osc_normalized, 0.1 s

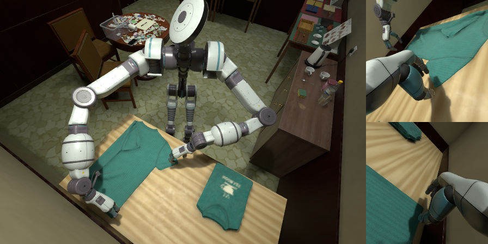R 875 -393 901, 12 -7 -99, 48 88 -1, 71, tips 21 12 153, 30 103 155, 6 103 154. L 548 -4 898, 1 0 -100, -33 94 0, 56, tips 21 -20 154, 30 -96 155, 6 -97 155. Base. Camera 1006 -14 2012, -56 2 -83, -3 100 5

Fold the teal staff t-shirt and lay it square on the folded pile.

[0.003, -0.002, -0.015, 0.000, 0.000, 0.000, -0.06, 0.000, 0.019, 0.000, 0.000, -0.013, 0.000, 0.000, -0.021, 0.000, -0.005, -0.008, -0.013, 0.000, 0.000, 0.007, 0.18, 0.000, -0.023, -0.003, 0.000, 0.013, 0.000, 0.000, 0.006, -0.003, 0.000, 0.000, 0.000]
